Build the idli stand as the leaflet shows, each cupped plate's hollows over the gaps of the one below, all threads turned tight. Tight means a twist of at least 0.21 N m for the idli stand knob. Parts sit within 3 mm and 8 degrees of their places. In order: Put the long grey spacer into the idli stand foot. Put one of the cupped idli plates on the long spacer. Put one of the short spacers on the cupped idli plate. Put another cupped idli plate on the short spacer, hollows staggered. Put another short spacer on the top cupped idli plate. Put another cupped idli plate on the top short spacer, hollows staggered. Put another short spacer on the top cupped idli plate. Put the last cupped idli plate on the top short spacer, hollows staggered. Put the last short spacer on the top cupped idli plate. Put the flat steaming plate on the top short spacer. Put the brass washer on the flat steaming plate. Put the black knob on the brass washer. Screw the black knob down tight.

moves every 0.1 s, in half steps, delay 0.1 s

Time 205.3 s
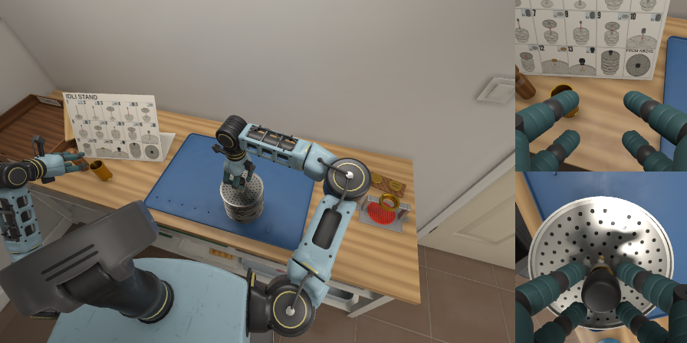C554 R476669364500600500547500588023t519480631i519520631m481520631r481480631e541617323 L337657381505564576600500494034t519525631i519475631m481474631r481526631e336679290

R504500499500356500500
R501498497500356500500e500514504
R501500497500356500500
R501500497500356500500
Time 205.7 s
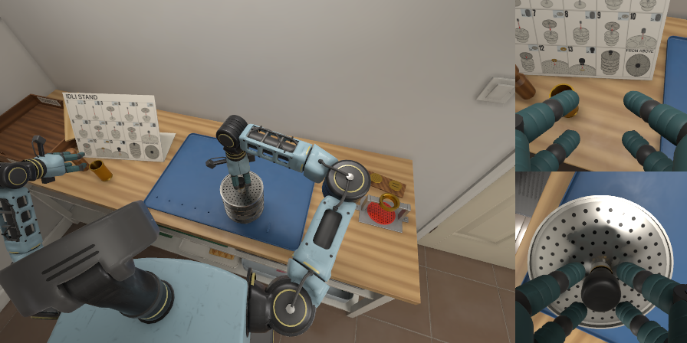C554 R476669364500600500458500591023t519480631i519520631m481520631r481480631e542620324 L337657381505565576600500494034t519525631i519475631m481474631r481526631e336680290

R501500497500356500500e500512504
R501498497500356500500
R501498497500356500500
R503500497500356500500e501510502
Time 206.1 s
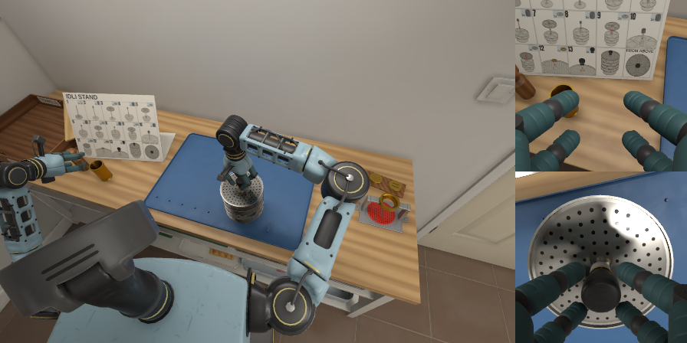C554 R476669364500600500408500540023t519480631i519520631m481520631r481480631e542622324 L337657381505564576600500494034t519525631i519475631m481474631r481526631e336679290

R504500499500356500500
R504500499500358500500
R501498497500358500500
R501500497500356500500e499508503
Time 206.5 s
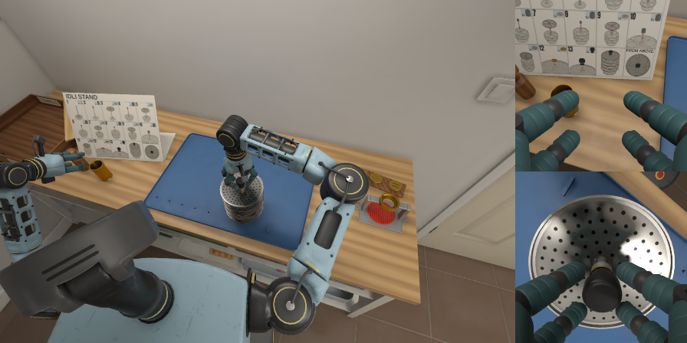C554 R476669364500600500409500459023t519480631i519520631m481520631r481480631e542624325 L337657381505565576600500494034t519525631i519475631m481474631r481526631e336680290

R501500497502356499500
R501498497502356499500
R501498497500356500500
R501500497500356500500e501512502
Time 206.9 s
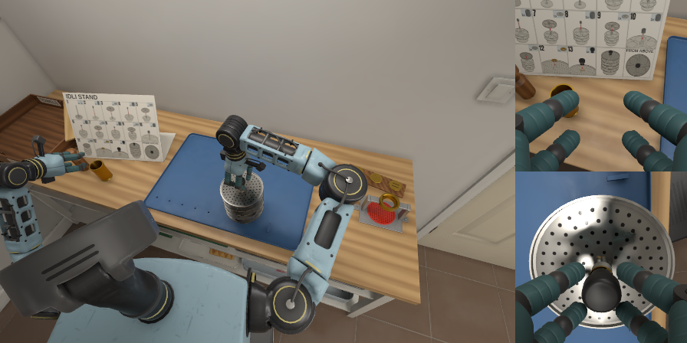C554 R476669364500600500478500402023t519480631i519520631m481520631r481480631e542626325 L337657381505564576600500494034t519525631i519475631m481474631r481526631e336679290

R504500499500356500500
R504500499500358500500
R503500497500372500500e497508503
R501498497501394502500
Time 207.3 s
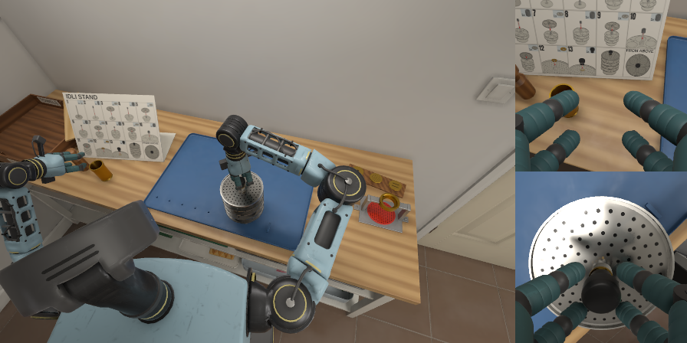C554 R476669364500600500555500417023t519480631i519520631m481520631r481480631e541628326 L337657381505565576600500494034t519525631i519475631m481474631r481526631e336679290

R501498497501430502500
hold
R503500497500486500500
hold
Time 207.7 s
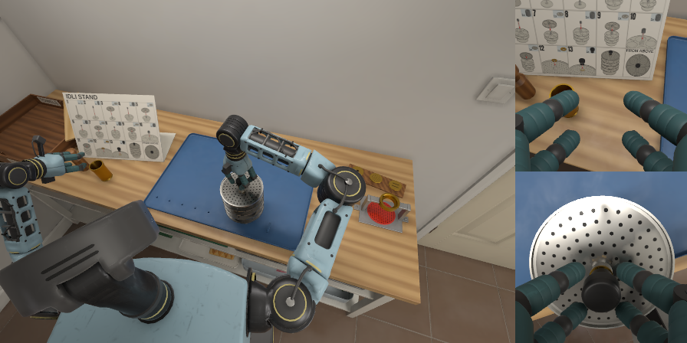C554 R476669364500600500577500437023t519480631i519520631m481520631r481480631e542628326 L337657381505564576600500494034t519525631i519475631m481474631r481526631e336679290

hold
hold
Rt500505500i500495500m500495500r500504500
hold
Rt500505500m500495500r500504500
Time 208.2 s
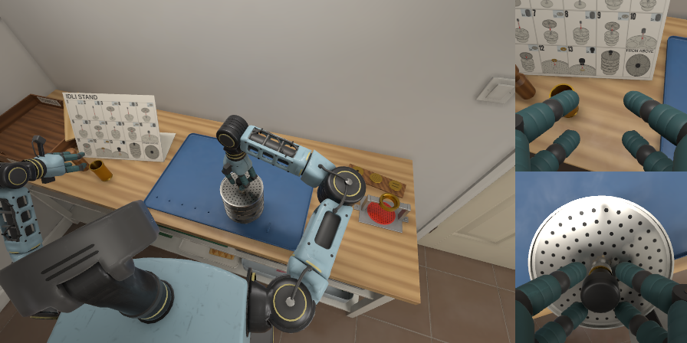C554 R476669364500600500578500438019t519482631i519518631m481518631r481482631e542628326 L337657381505564576600500494034t519525631i519475631m481474631r481526631e336679290

Rt500504500i500495500m500495500r500504500
Rt500501500i500499500m500499500r500502500
Rt500505498i500492497m500491497r500508497
Rt500501500i500498500m500498500r500503500
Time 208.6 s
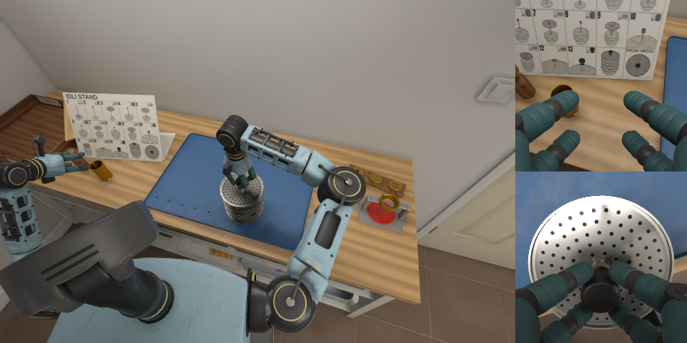C554 R476669364500600500578500437011t519487631i519514631m481514631r481486631e542628326 L337657381505565576600500494034t519525631i519475631m481474631r481526631e336679290

Rt500504499i500494498m500493498r500506498
Rt500508497i500488495m500487495r500512495
Rt500511495i500483492m500482491r500517492
Rt500508497i500487495m500487494r500513495
Rt499503499i500494498m500494497r500506498
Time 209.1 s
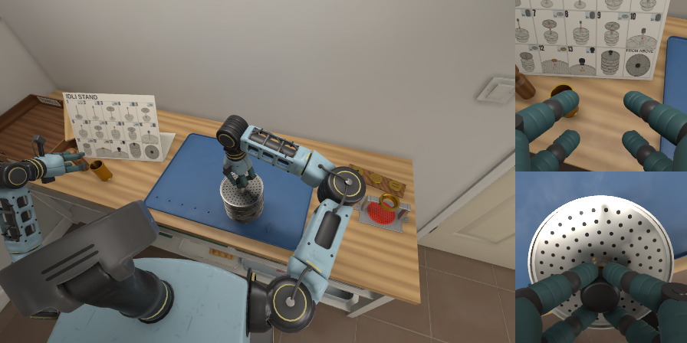C554 R476670364500600500578500437001t519491629i519508629m481508630r481490629e542629326 L337657381505565576600500494034t519525631i519475631m481474631r481526631e336679290

R502498499500512500500i500496499m500495498r500504499
R502498499500538500500t499502500i500497499m500497499r500503499
R502498499500570500500t500501500i500498499m500497499r500502499
R501500497500604500500m500497499e499490498
